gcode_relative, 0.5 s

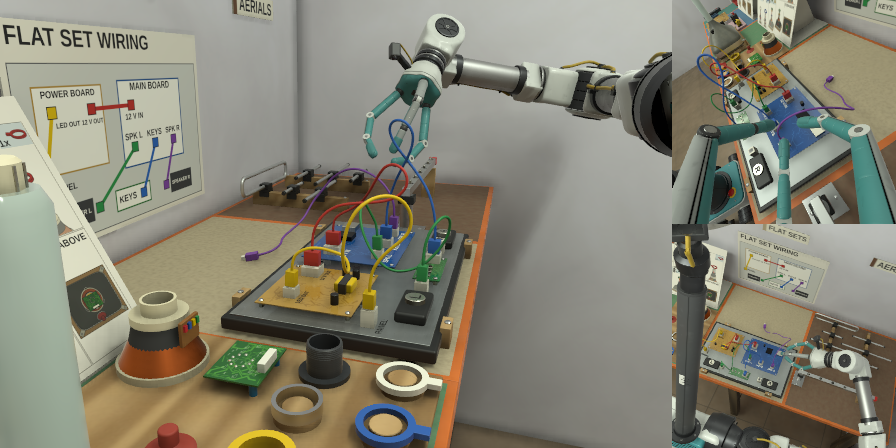R 529 -193 899, 12 76 -64, 48 -61 -63, 29, tips 0 -20 200, 23 13 200, -13 8 199. Base. Camera 315 671 1042, 32 -90 -29, -94 -34 1

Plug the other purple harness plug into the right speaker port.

G91 G1 X71.2 Y47.9 Z3.3 A-22.1 B-15.3 C26.6 S28.6
M100 (base) -0.2 0.0 0.0
